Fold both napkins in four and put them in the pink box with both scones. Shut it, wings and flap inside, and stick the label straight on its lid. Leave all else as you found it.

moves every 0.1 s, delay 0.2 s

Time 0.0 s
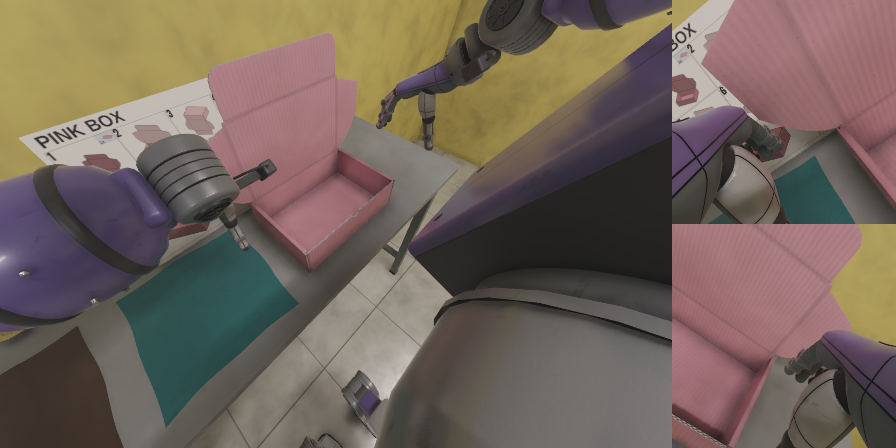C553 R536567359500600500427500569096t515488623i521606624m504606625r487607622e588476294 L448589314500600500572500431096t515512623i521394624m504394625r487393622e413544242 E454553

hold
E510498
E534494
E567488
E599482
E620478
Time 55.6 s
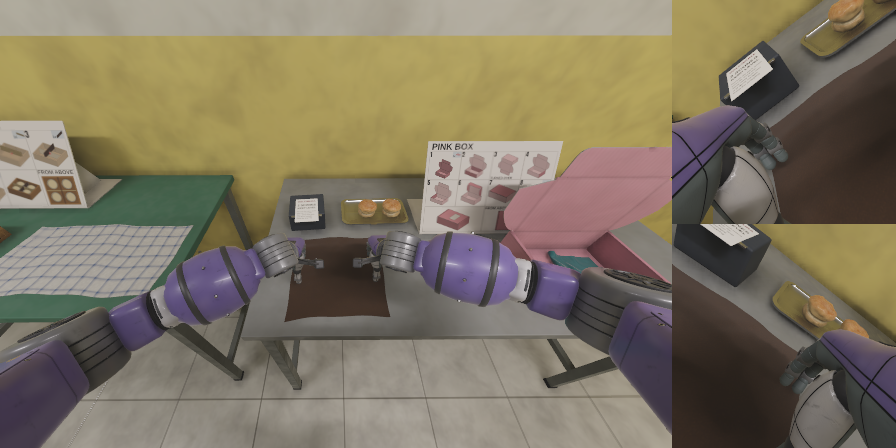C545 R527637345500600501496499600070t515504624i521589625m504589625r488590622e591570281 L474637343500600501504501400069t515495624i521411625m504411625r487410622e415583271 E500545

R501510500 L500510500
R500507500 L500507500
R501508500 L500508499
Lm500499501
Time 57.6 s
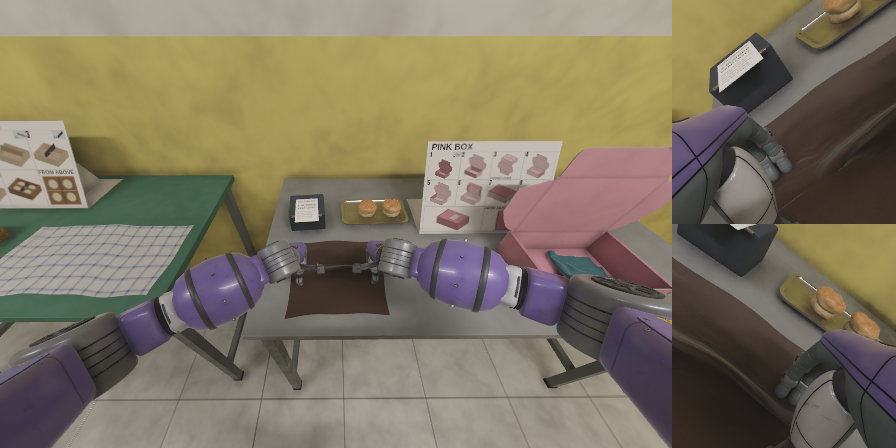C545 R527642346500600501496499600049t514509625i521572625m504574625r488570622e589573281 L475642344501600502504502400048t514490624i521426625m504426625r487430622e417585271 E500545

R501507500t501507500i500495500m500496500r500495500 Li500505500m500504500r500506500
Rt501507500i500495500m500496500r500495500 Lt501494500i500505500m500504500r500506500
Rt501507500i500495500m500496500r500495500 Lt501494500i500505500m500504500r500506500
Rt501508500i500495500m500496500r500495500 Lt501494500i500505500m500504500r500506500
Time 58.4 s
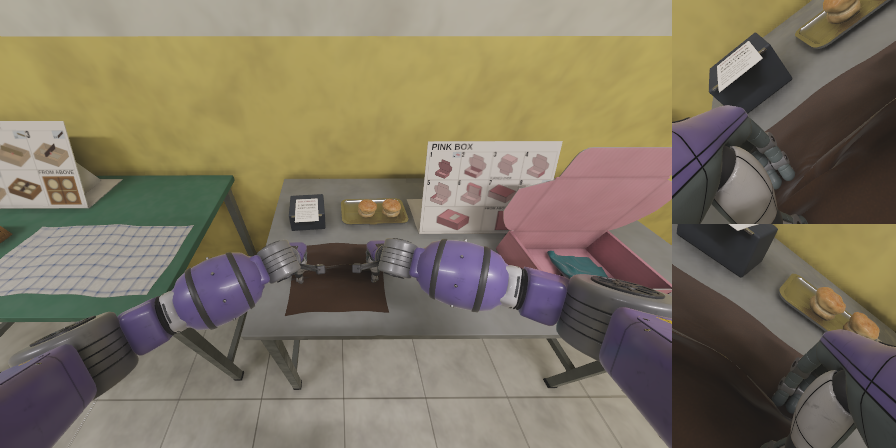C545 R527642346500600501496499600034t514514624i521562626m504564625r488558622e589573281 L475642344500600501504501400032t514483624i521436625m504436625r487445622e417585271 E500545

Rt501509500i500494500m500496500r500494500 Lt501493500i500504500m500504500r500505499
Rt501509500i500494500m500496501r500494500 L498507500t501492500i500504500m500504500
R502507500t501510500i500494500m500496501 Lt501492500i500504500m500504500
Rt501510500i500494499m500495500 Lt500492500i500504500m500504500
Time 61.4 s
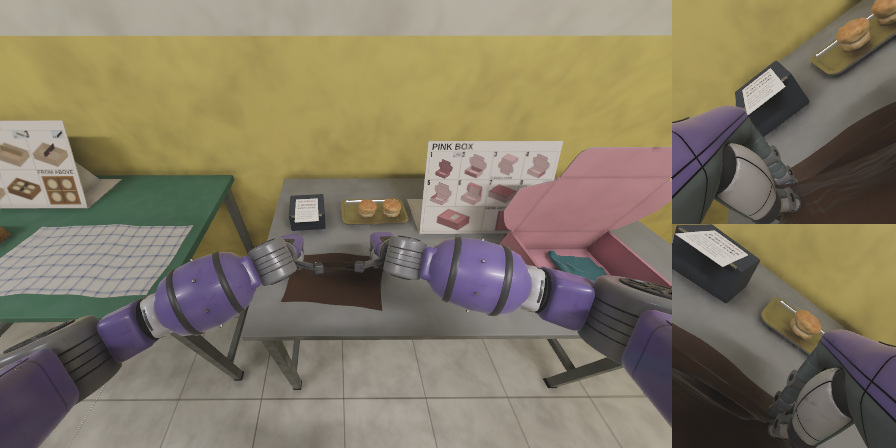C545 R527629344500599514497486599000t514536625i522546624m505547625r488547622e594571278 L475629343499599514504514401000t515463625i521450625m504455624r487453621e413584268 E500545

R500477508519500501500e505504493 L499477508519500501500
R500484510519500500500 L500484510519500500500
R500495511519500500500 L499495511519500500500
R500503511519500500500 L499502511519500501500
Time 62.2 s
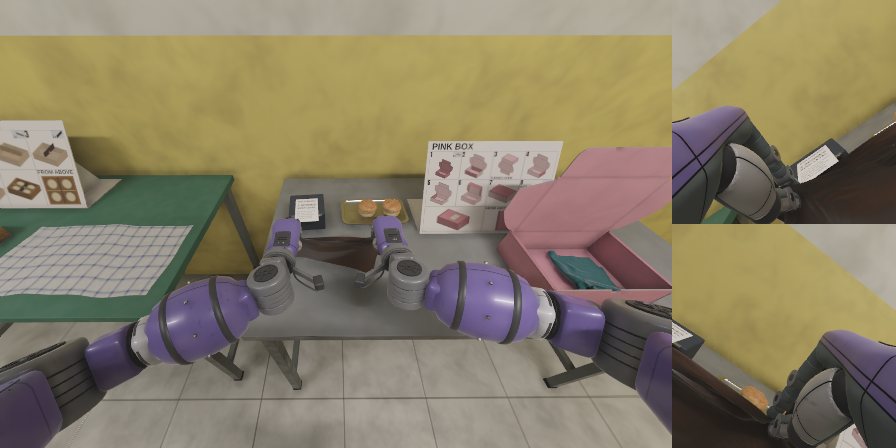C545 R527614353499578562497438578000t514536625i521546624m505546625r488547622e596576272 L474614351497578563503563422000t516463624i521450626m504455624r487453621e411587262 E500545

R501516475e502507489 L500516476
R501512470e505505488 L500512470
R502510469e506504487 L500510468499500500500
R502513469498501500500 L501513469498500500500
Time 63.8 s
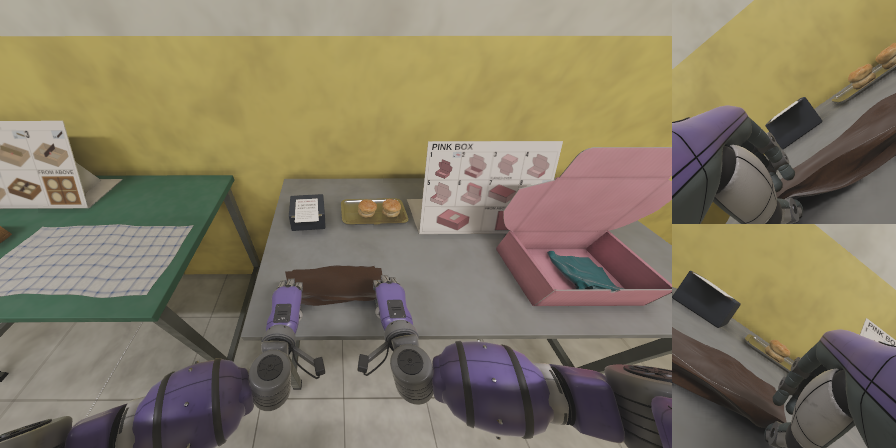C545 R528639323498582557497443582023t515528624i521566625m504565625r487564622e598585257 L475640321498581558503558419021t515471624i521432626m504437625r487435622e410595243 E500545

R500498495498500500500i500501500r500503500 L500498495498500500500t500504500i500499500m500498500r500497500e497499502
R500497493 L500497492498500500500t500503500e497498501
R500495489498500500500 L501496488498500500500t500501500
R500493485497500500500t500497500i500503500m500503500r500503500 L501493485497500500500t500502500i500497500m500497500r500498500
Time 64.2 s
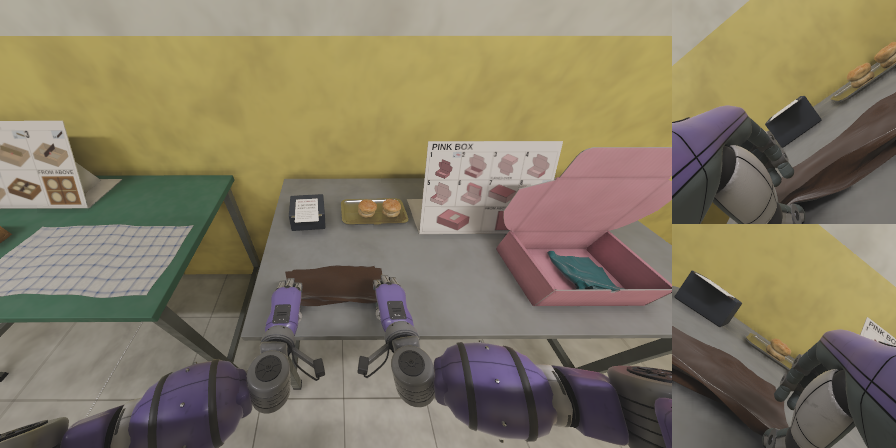C545 R528639321498583556497444583029t515525624i521569625m504569625r488569621e598585256 L475639319498583556503556417028t515475624i521432625m504432625r487431622e409594243 E500545

R500487485493500500500t500491500i500509500m500508500r500509500 L501487486494500500500t500507500i500492500m500492500r500492500
R501478491490500499500t500486500i500514500m500513500r500514500 L500478491490500500500t500513500i500487500m500487500r500487500
R500469497486500499500t500483500i500516500m500517500r500515500e510482512 L500469496486499499500t500516500i500484500m500484500r500484500
R500465500484500499500i500512500r500512500e508480518 L500464500484499499500t500513500i500487500m500487500r500487500
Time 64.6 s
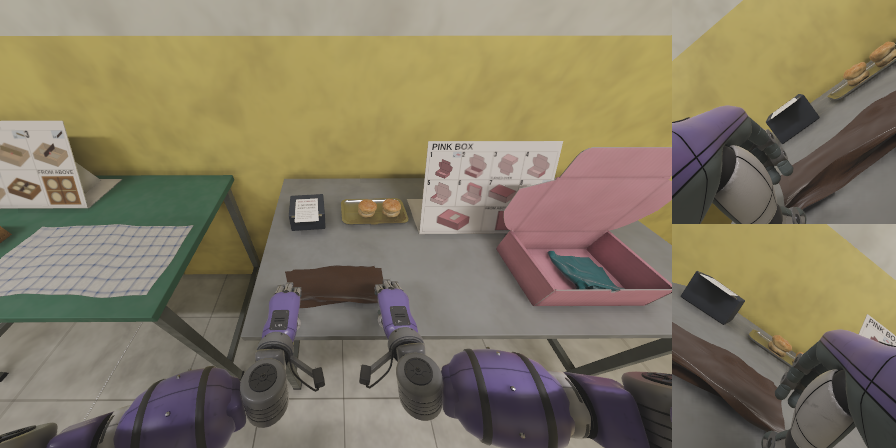C545 R528635316499586551498449586036t515522624i521572625m504573625r488573622e601583255 L475635314498586552503552415035t515478624i521428625m504428626r487428622e407593241 E500545

R499475501489500500500 L501475501489500500500
R500491500
hold
L500500500
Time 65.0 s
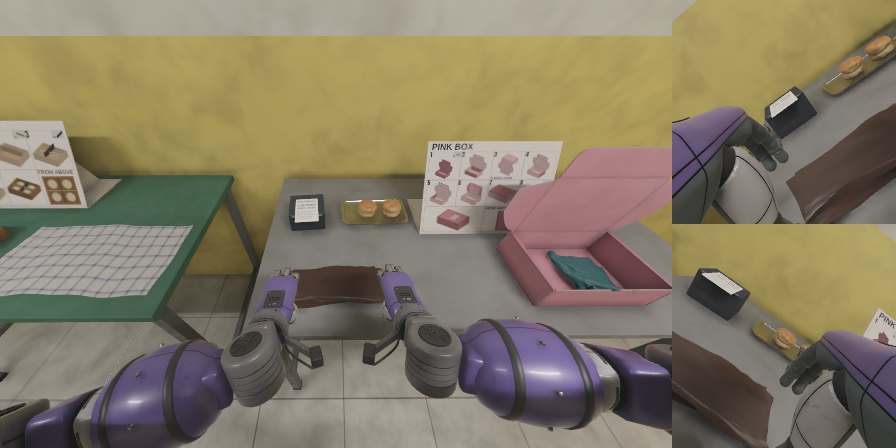C545 R528623314500594534497466594069t515505624i521589626m504589625r488589622e604577260 L475623312498594535504535406067t515494624i521411626m504412626r487411622e405590247 E500545

R499500501500498500500 L500500501500502500500
R499500503498492499500 L500500507498507501500
R499501504496486497500 L500501513496513502500
R498502505495483497500 L501501516495516503500e485479516
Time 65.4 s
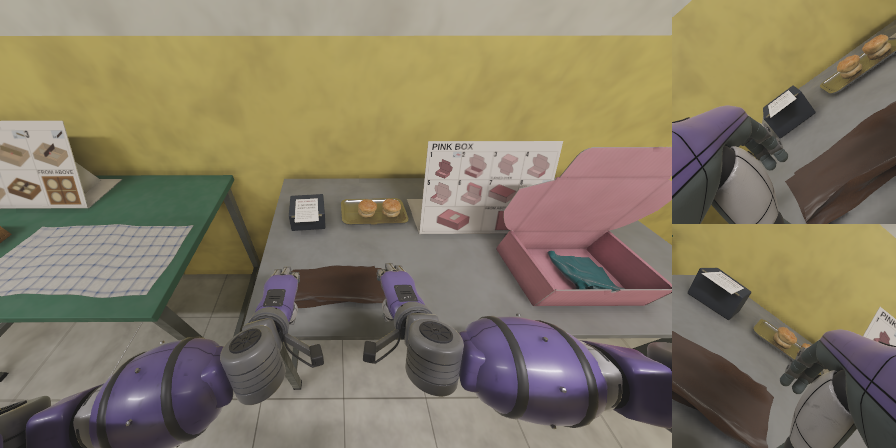C545 R528623314499594533496467594070t515505624i521589626m504589625r488590622e604576260 L476623312499594534503534406069t515495624i521411626m504411626r487410622e405590247 E500545

R498502506495482497500 L501501516495517503500
R498501506495482497500 L500501516495517502500
R498501505495483497500 L501501516494517502500
R498501506495483497500 L501500516495517502500
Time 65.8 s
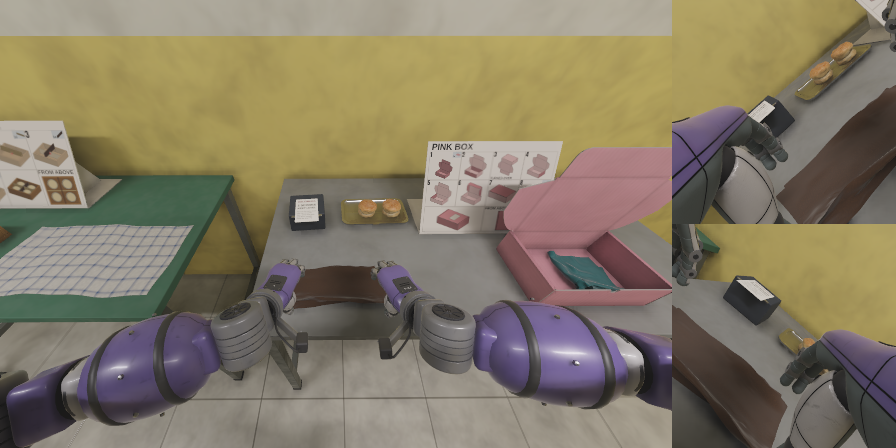C545 R527624316497596527473473592070t515505624i521589626m504589625r488590622e608570261 L476624318501596528481528406069t515495624i521411626m504411626r487410622e400582253 E500545

R498501506495482498500 L501500516495517502500
R498501506495482498500 L500501517495516502500
R498501506495482497500e501480514 L501501517495516502500
R498501506495482497500 L501500516495516502500
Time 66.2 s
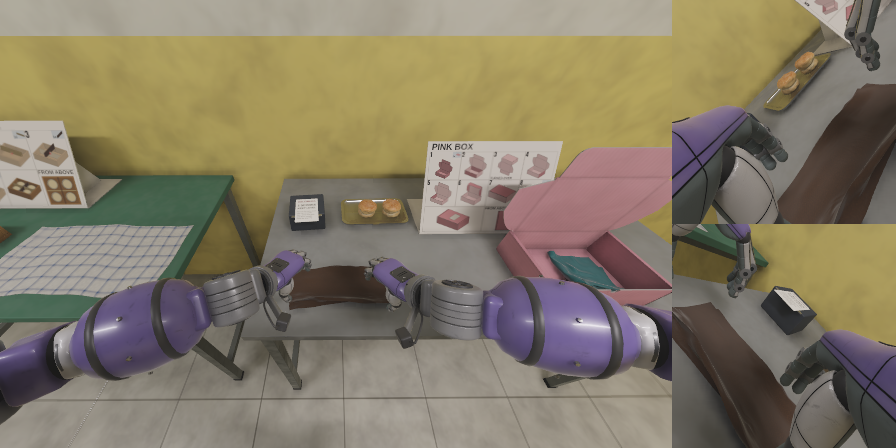C545 R526624318495598519449481584070t515505624i521589626m504589625r488590622e611563264 L476624324504598520457519412069t515495624i521411626m504411626r487410622e397575259 E500545

R497501506495483497500 L501500515494517503500
R497501505494483497500 L501501516494517503500
R497501505494482497500 L502501516495517502500
R497501505495482497500 L502501516495516502500
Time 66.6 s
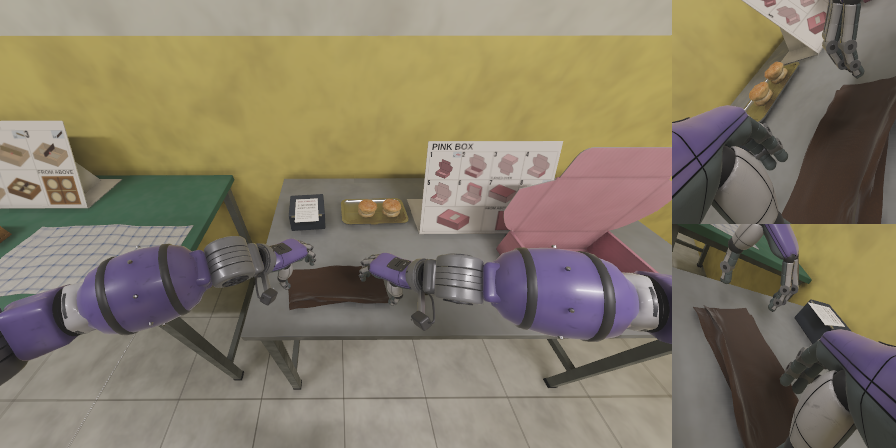C545 R525625320496599511428490569070t515505624i521589626m504589625r488590622e610555270 L477624331504599511436511424069t515495624i521411626m504411626r487410622e397567267 E500545

R496502505495482497500 L503501515495516502500
R493503505496482498500e483480524 L506502513496517502500
R489504504497482499500e481487522 L510504510498518501500e518495519
R485506503499482499500e481498518 L515506507499518501500
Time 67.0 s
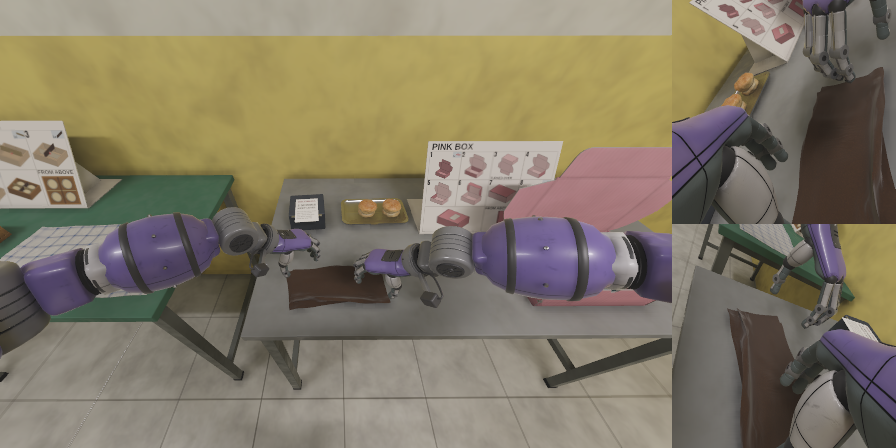C545 R524626322499600502412498548070t515505624i521589626m504589625r488590622e606546279 L478625338502600503419503441069t515495624i521411626m504411626r487410622e401561277 E500545

R481507502500481500500e480507516 L518507505500519500500
R480509501499481500500 L520508504500519500500
R480507502499482500500 L520507505500518500500
R479509501500484500500 L521509504500516500500
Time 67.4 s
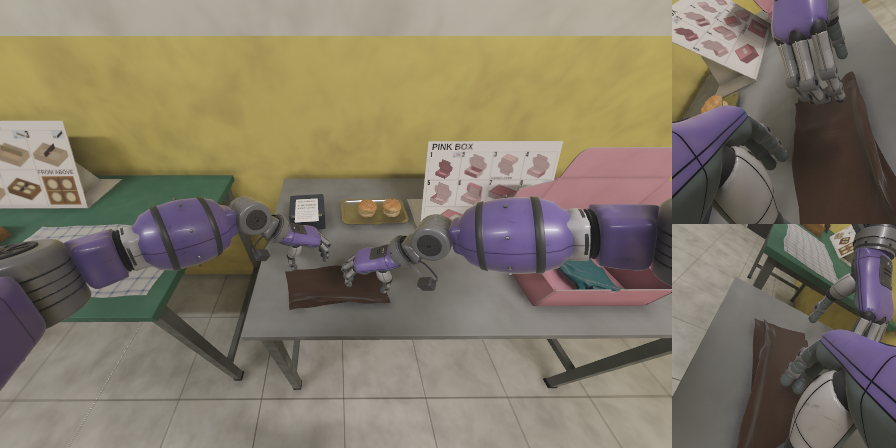C545 R518628324500600500403500522070t515505624i521589626m504589625r488590622e598544287 L483627341501600500406501465069t515495624i521411626m504411626r487410622e409561284 E500545

R476510501500487501500 L523510504500513500500
R474512500500491500500 L526511503501509500500
R473512499500494500500e475509511 L527512502501506500500
R483508499 L517509500
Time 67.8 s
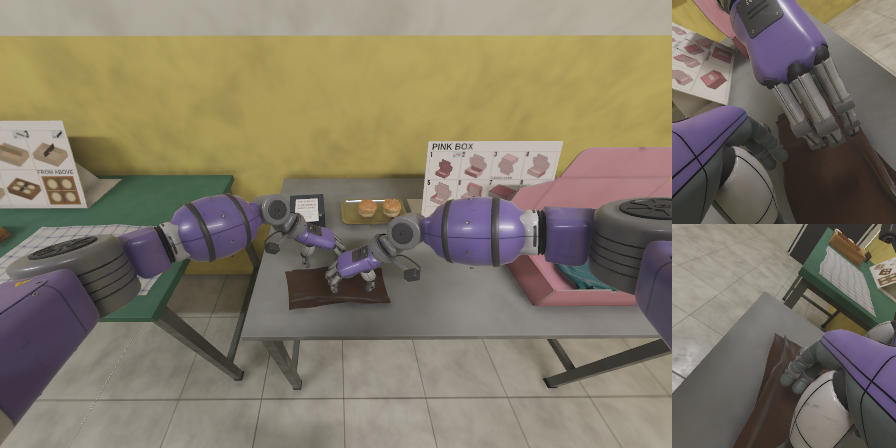C545 R509632324500600499400500499070t515505624i521589626m504589625r488590622e588551292 L492631343501600500401501488069t515495624i521411626m504411626r487410622e421565289 E500545

R494502499501499500500 L506503500500501500500
hold
hold
hold
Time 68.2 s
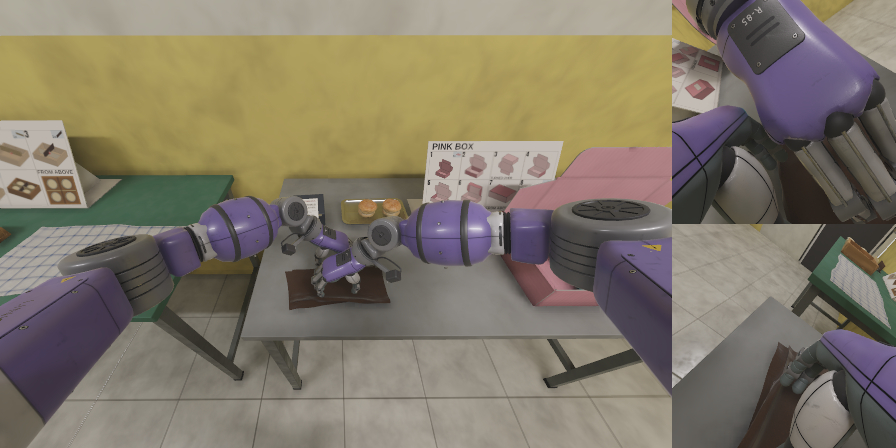C545 R501635324500600499400500494070t515505624i521589626m504589625r488590622e581553295 L500634344501600500400501493069t515495624i521411626m504411626r487410622e429567291 E500545

hold
R500504500 L500504500
R500511500 L500511500
R500517500 L500516500
R500518500 L500518500
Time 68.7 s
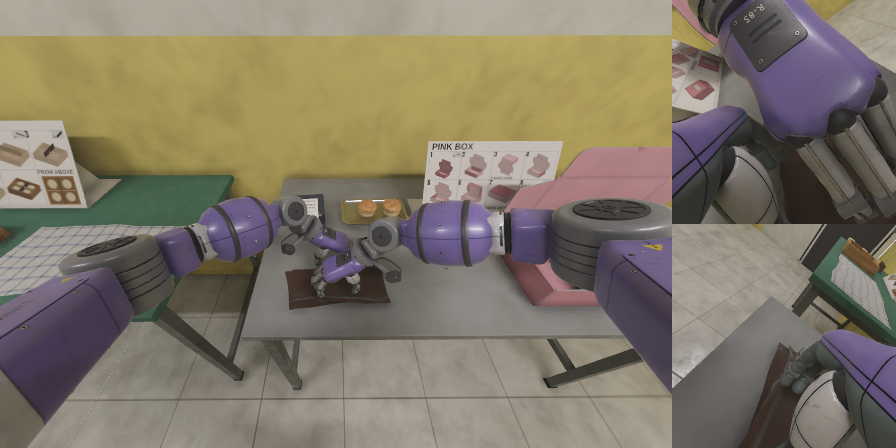C545 R501635324500600500400500493070t515505624i521589626m504589625r488590622e581553295 L500635344501600500400501493069t515495624i521411626m504411626r487410622e429567291 E500545

R500514500 L501515500
R500511500 L500510500
R500509500500500500500 L500507500
L499508500
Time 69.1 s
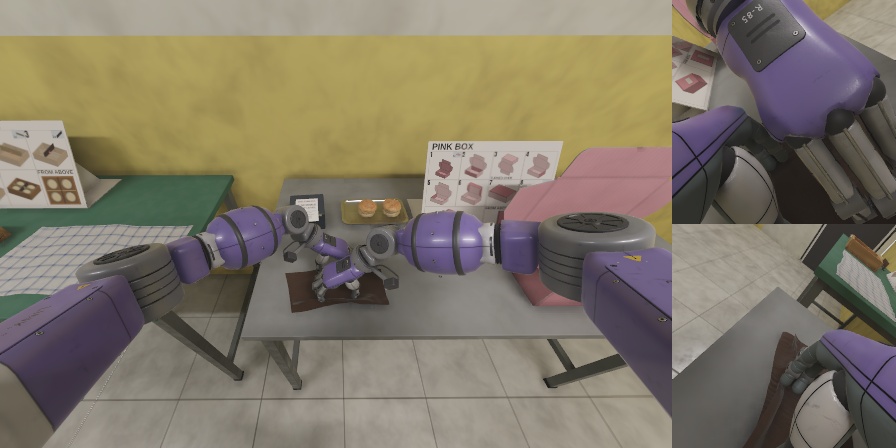C545 R501642324500600499400500493070t515505624i521590625m504589625r488590622e580558294 L500642344501600500400501493069t515496624i521411626m504411625r487410622e432571290 E500545

R502508500m500501501 Lm500499500
R502507500 L498507500
Rt500508501i500495500m500495501r500495500 Lt500494500i500504500m500505500r500504500
R502506500 L498506500
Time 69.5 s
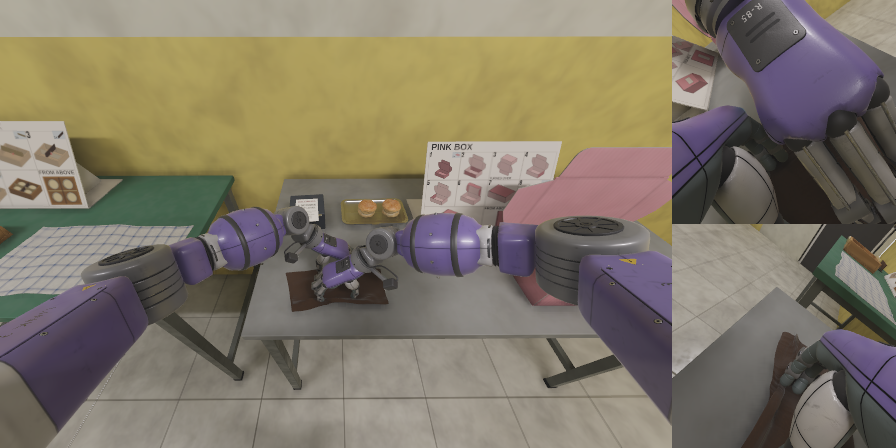C545 R501642325499600500400499494071t515503624i521589625m504589625r488590622e579559294 L500642344501600501400501493070t515497624i521411626m504412625r487410622e433571291 E500545

Rt500507500r500495500 Li500504500r500504500
R502506500t500505500i500495500m500495500r500495500 Lt500493501i500504500m500505501r500504500
Rt500504500i500495500m500495500r500495500 Li500504500m500505501r500505500
Rt500505500i500495500m500495500r500495500 Li500505500r500505500
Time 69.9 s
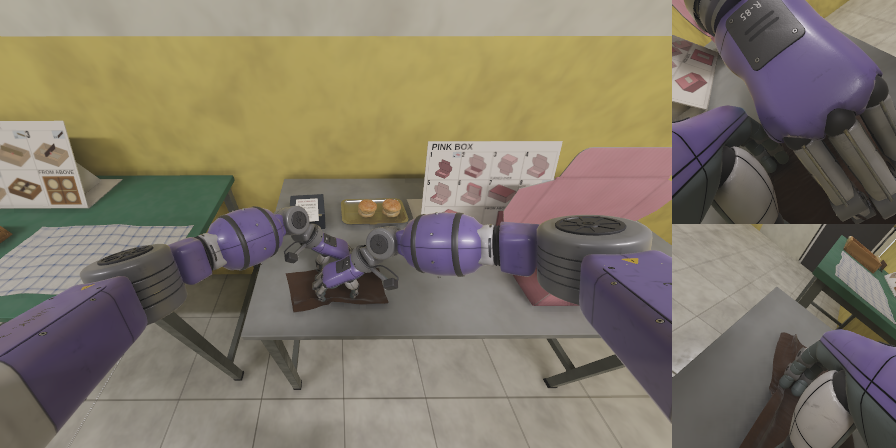C545 R501642324499600500400499494064t515506624i521586625m504586625r488585622e580559294 L500642344501600501400501493066t515495624i521414626m504415625r487414622e433571291 E500545

Ri500495500m500495500r500495500 L499505500t500495500i500505500m500505500r500505500
Rt500505500i500495500m500495500r500495500 Lt500496500i500505500m500505500r500505500
Rt500506500i500495500m500495500r500495500 L499506500t500496500i500505500m500505500r500505500
Ri500495500m500495500r500495500 Lt500495500i500505500m500504501r500506500
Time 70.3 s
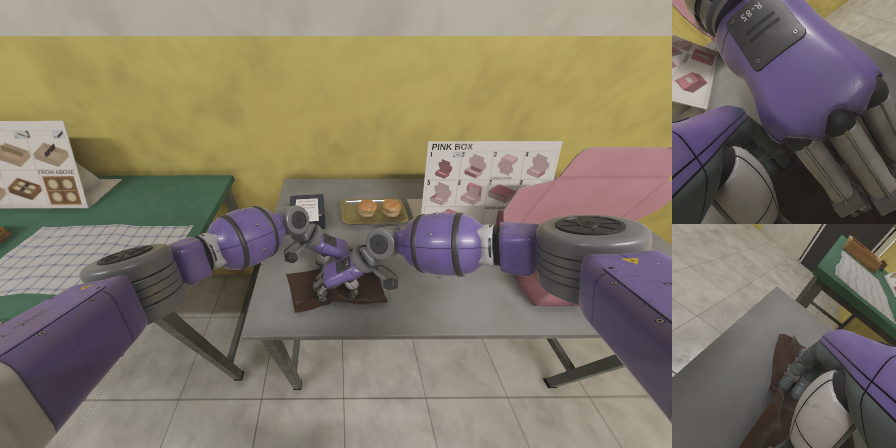C545 R501642324499600500400499494058t515509624i521583625m504581625r488579622e580559294 L500642344501600501400501493059t515494625i521419626m504420625r487420622e432571291 E500545

Rt500506500i500495500m500495500r500495500 Li500505500m500504501r500506500
Ri500495500m500495500r500495500 L499506499t500495500i500505500m500504500r500506500
Rt500505500i500495500m500495500r500495500 Lt500494500i500506500m500505500r500506500
Rt500506500m500495500r500495500 Lt500494500i500506500m500505500r500506500
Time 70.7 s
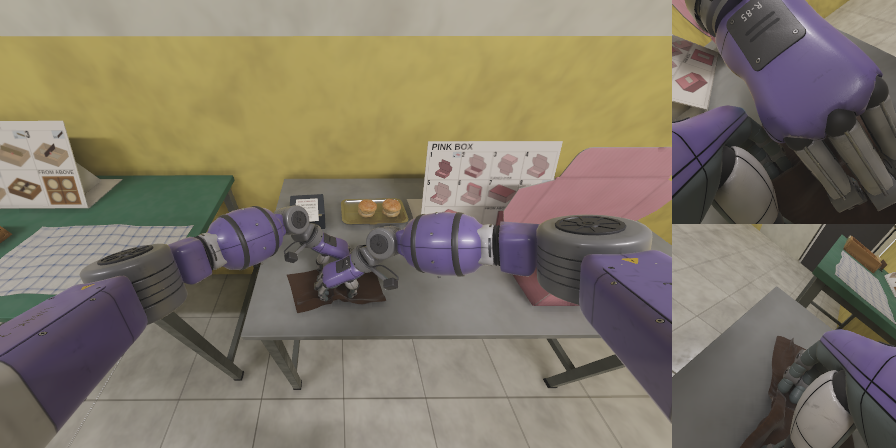C545 R501642324499600500400499494050t515512624i521579625m504576625r488573622e580559294 L500642344501600501400501493052t515492624i521424626m504425625r487427622e433571291 E500545

Ri500496500m500495500r500495500 Lt500493500i500506500m500504500r500506500
Rt500506500i500496500m500495500r500495500 Lt500493500i500506500m500504500r500506500
R501507499i501496500m500495500r500495500 L499507500t500493500i500506500m500504500r500506500
Rt500505500i501496500m500495500r500495500 Lt500493500i500506500m500504501r500506499
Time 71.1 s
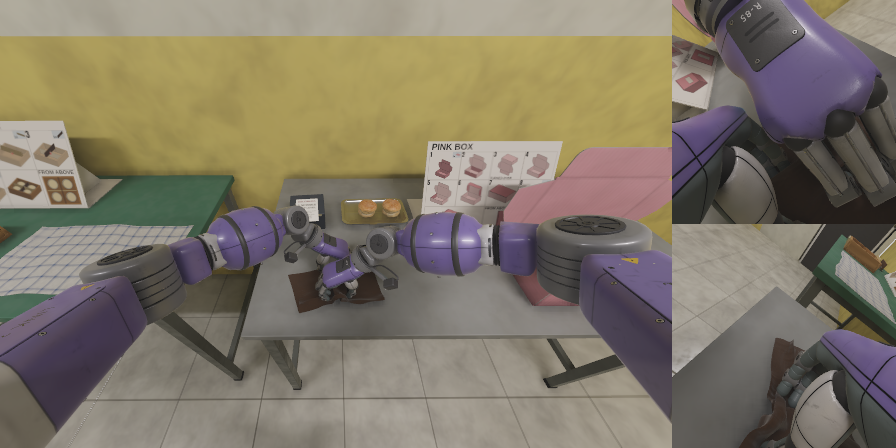C545 R501642324499600500400499494042t515515624i520575625m504571625r488567622e580559294 L500642344501600501400501493043t515489624i521430626m504431625r487434622e432571291 E500545

Rt501505500i500496500m500495500r500495500 Lt500493500i500506500m500504501r500506499
Rt501506500i500497500m500495500r500495500 Lt500493500i500506500m500504500r500506500
R502506499t501506500i500497500m500495500r500495500 L498507499t500493500i500506500m500505500r500505500
Rt501506500i500497501m500495500r500495500 Lt500493500i500507499m500505500r500505500
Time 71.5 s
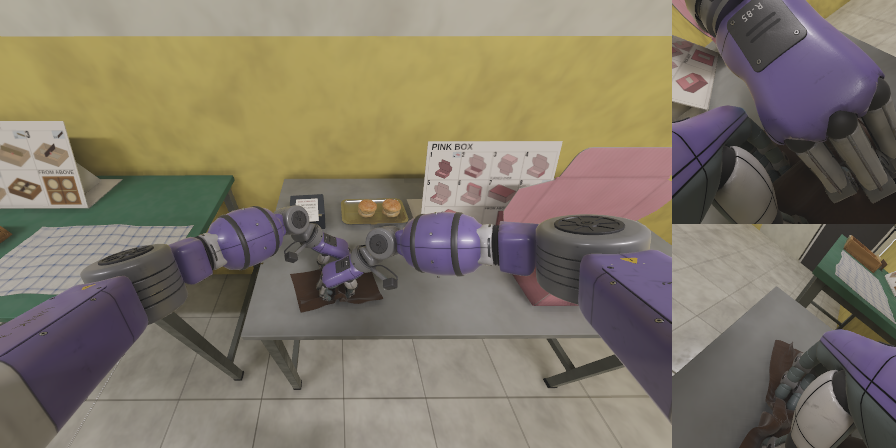C545 R501642325499600500400499494034t514518624i521570625m504565625r488560622e579559294 L500642344501600501400501493032t515484624i521436626m504436625r487442621e433571291 E500545

Rt500506500m500495500r500495500 L498506499t500493500i500507499m500504500r500506500
Rt500506500i500497501m500495500r500495500 Lt500493500i500506500m499504500
R502507499t500506500i500496500m500495500r500494500 Lt501493500i500505500m499504500r501505500
Rt501506500i500495500m500494500r500494500 L500507500t501493500i500506500m500504501
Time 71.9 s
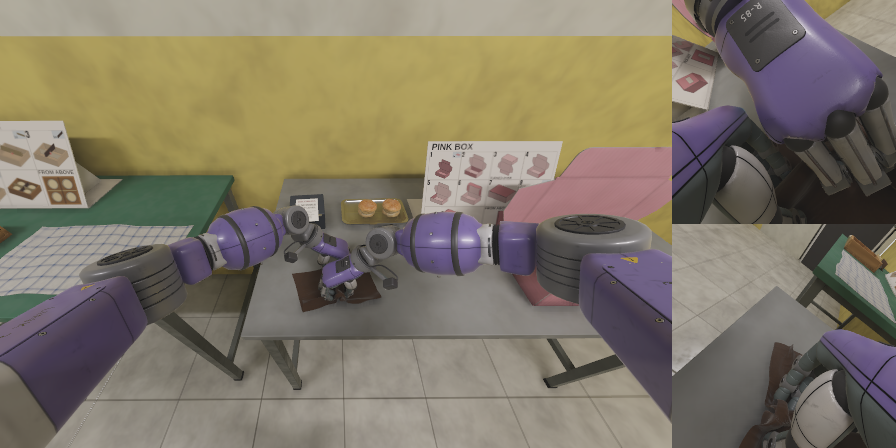C545 R501642324499600500400499494025t515523624i521566625m504560625r488554622e579559294 L500642344501600500400501493019t514478624i521444625m505443625r487448622e432571291 E500545

Rt501507500i501495500m500494500 Lt500492500i500506499m500504501
Rt501507500i501496500m500494500r500497499 Lt500497499i500506498m500505500r500501500
Rt501507500i500496500m500494500 Lt500497500m500505500
Rt501502499i500496500m500494499 L499506499t501488497i499505498m500502499
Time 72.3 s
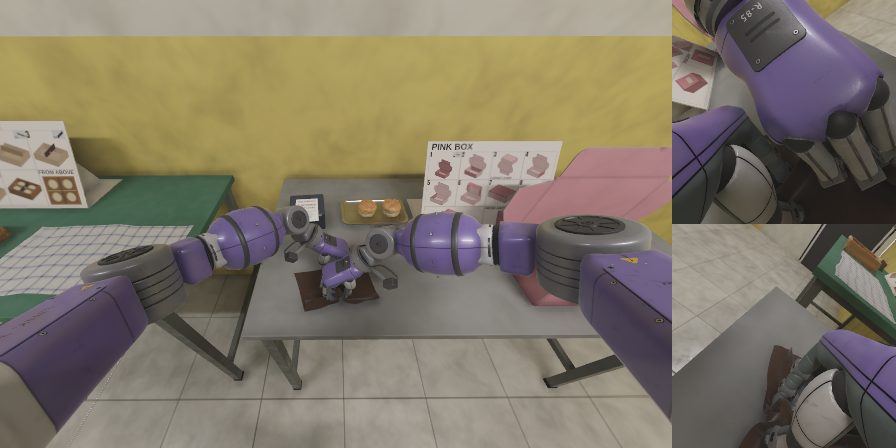C545 R501642325499600500400499494014t514528625i521560625m504554626r487549623e579559294 L500642344501600501400501493010t515473625i521449626m504448625r488453622e433571291 E500545

R502507498i500496500m500499499 Lt502472491i498513495m501505497
Ri500496500 L498507500t505459482i497520490m501508494
Rt501502500i500496500 L499506500t505460479i498523487m501509494
Rt501502500i500496500 Li498524487m501510494
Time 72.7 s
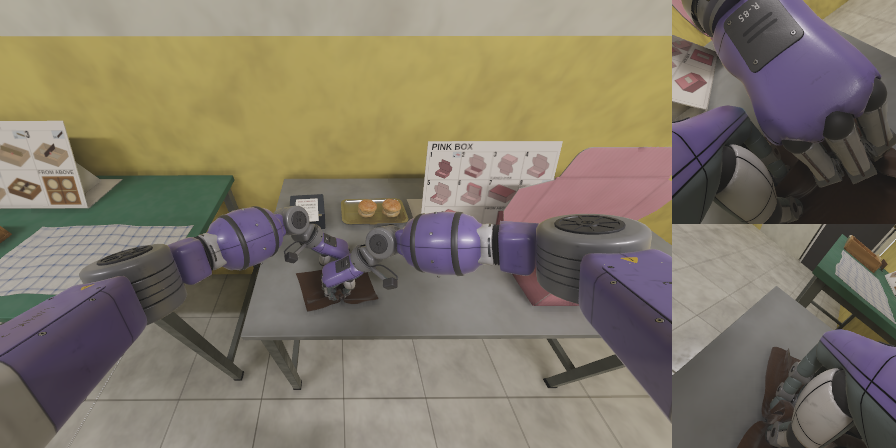C545 R501642325499600500400499494007t514530624i521554625m504549625r487548622e579559294 L500642344501600501400501493001t515467624i521452625m504452624r488453622e432571291 E500545

Rt502509499i500497499m500498500 Lt505461479
Rt503525492i499489495m501493497 L499507500t505461479i497525486m501511494
R502508498t505538483i498481490m501489495 Lt505460479i497526486m503510495
Rt506541479i498478488m501487493
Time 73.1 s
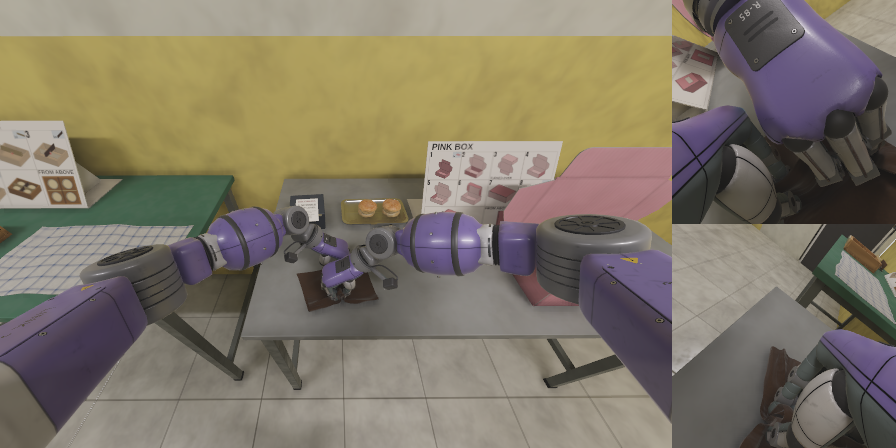C545 R501642324499600500400499494005t514531624i521550625m504550625r487548622e579559294 L500642344501600500400501493000t516465623i521451625m502453624r488453622e433571291 E500545

R502507498 Lm503510495
Rt507539479i498479489m502487493 Lt505459479m503511495
Rt507539479i498478489m500486493
Lt505459478m503510494
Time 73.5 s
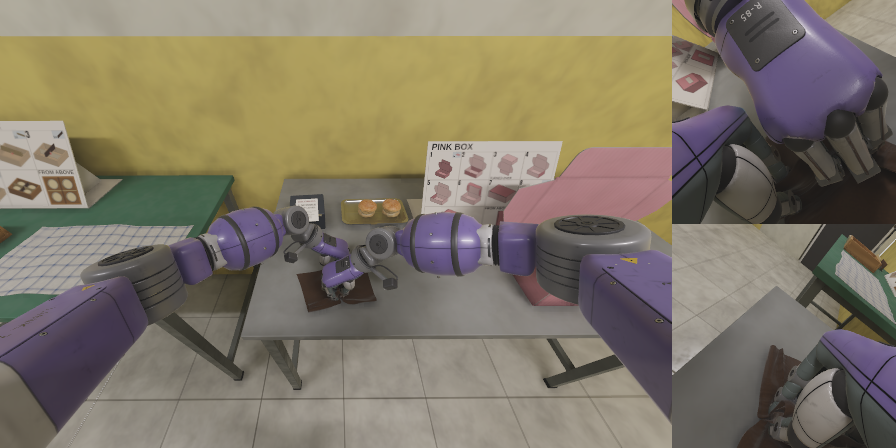C545 R501642325499600500400499494000t514535624i521549624m505550625r487548622e579559294 L500642344502600500400502493000t516465624i521451625m503453624r488453622e433571291 E500545

Rt507540479i498478488 Lm503510494
Ri498478488m502486493 Lt505459478
R502502499 L498502499
R502493499m502486493 L498493499499500501500m502511494
R502481499t508541478i497477488m503486493 L498481500
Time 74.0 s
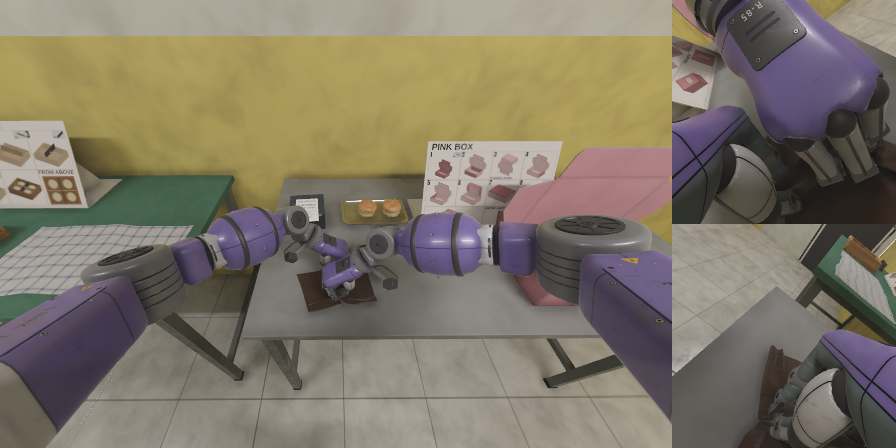C545 R501642324499600500400499494000t513535624i521548625m503549625r487548622e580559294 L500642344502600501400502493000t516465624i521450625m503454625r488453622e433571291 E500545

R501470499 L499470500
R500464499499500500500e508477503 L498464499m501512493
R497459500i497476487m502485491e506474504 L498459500
R493457501t508541478i496476487e503474505 L493457501
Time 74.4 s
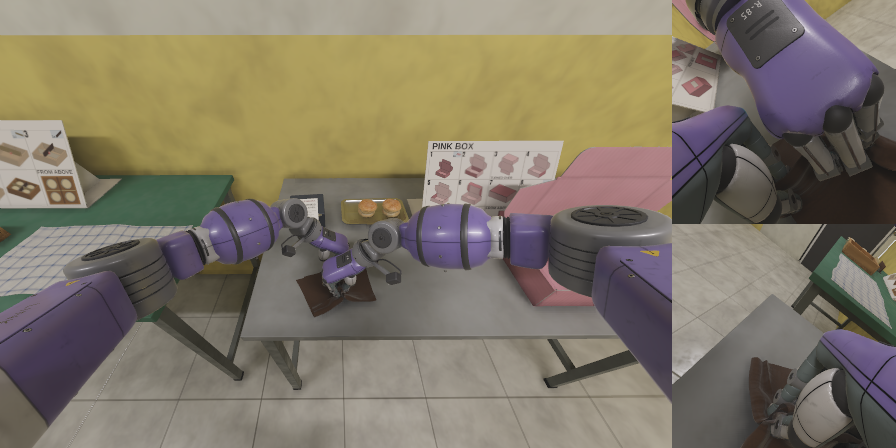C545 R502635324500600500400500493000t513536624i522548625m503549626r487548622e582554294 L500634343501600500400501493000t516464624i521450626m505453625r488453622e429568291 E500545

R485458501e497476506 L486458501
R476461500500501500500e488477509 L477461501499501500500
R468463501500502500500e481478511 L470461502500502500500m502511493
R465467502499502500500e476480512 L466465502499503500500
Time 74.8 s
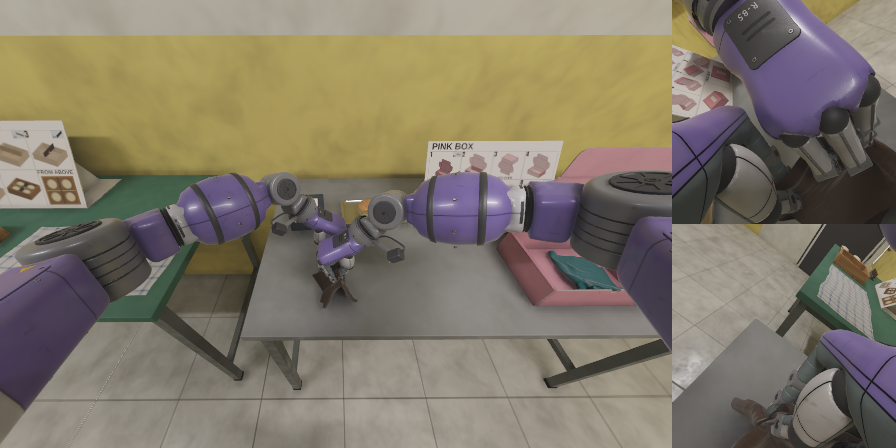C545 R498617324500600499400500493000t513537624i522549625m504550627r487548622e583543296 L496617343500600500400500493000t516464624i521450626m504454625r488453622e422560292 E500545

R463466503500502500500 L465465502499503500500
R463465502500503500500 L465465502500502500500
R464466502 L466466502500502500500
R472473501500502500500 L473473502e487484496
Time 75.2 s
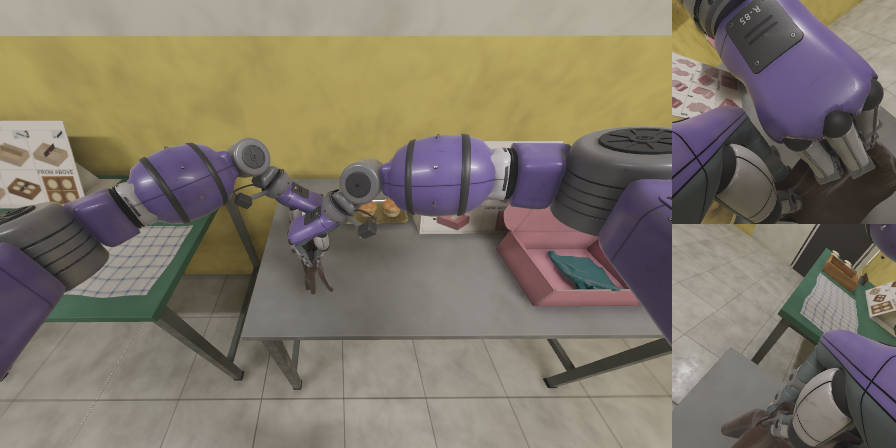C545 R484601325500600499400500496000t513537624i522549625m504550627r487548622e574534301 L483601344501600500400501497000t516464624i521450626m504454625r488453622e412552290 E500545

R487488500 L487488501499501500500
R497498500 L497498500
hold
hold
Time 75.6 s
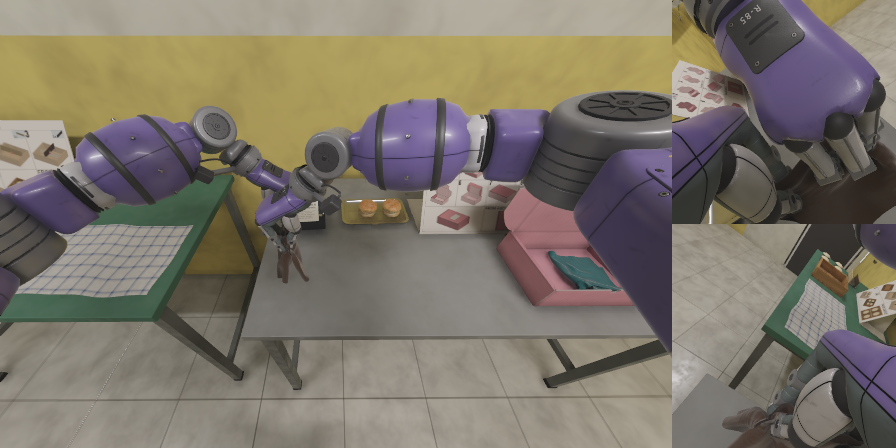C545 R473590325500600499400500499000t513537624i522549625m504550627r487548622e565528303 L473590345501600500400501499000t516464624i521450626m504454625r488453622e407546288 E500545

hold
hold
L500502500
hold
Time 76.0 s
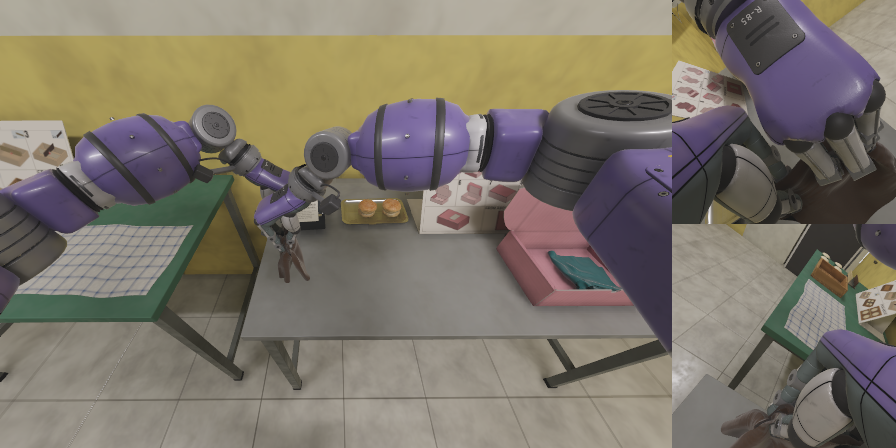C545 R473590325500600499400500499000t513537624i522549625m504550627r487548622e565528303 L472590345501600500400501499000t516464624i521450626m504454625r488453622e407546288 E500545

R500501500
R500501500
hold
hold
